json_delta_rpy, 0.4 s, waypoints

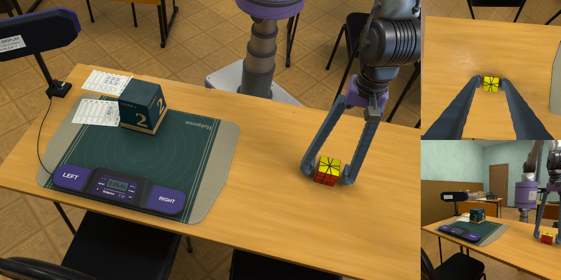R 726 -439 37, 2 -4 -100, -81 -59 0, 83. Camera 947 -1011 846, -48 36 -80, 59 81 1

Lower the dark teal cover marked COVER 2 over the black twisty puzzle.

{"arm": {"position": {"x": -14.6, "y": -8.7, "z": 76.5}, "grip": 0.45}}
